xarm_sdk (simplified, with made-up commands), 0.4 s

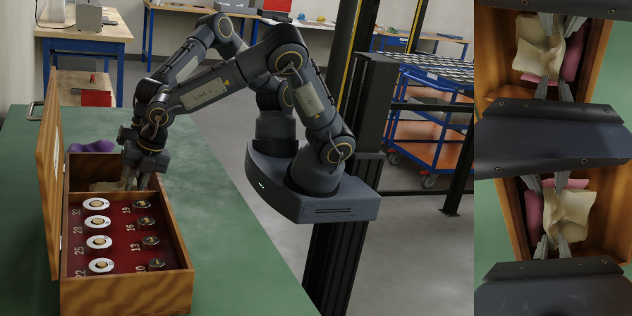R 570 84 64, 23 15 -96, 97 0 23, 19. L 571 177 65, 22 -14 -96, -97 0 -23, 21. Base. Camera 713 1295 616, -32 -88 -37, -95 29 12
right.set_servo_cartesian([570.5, 84.3, 64.4, 166.6, -8.4, 92.2])
right.set_gripper_position(146)
left.set_servo_cartesian([571.1, 177.5, 64.5, -166.8, -7.9, -91.9])
left.set_gripper_position(159)
base.move(0.0, 0.0, 0.0)

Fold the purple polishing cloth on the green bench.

right.set_servo_cartesian([567.9, 83.9, 64.7, 168.3, -8.7, 91.4])
right.set_gripper_position(165)
left.set_servo_cartesian([568.5, 177.1, 65.2, -168.4, -8.1, -91.7])
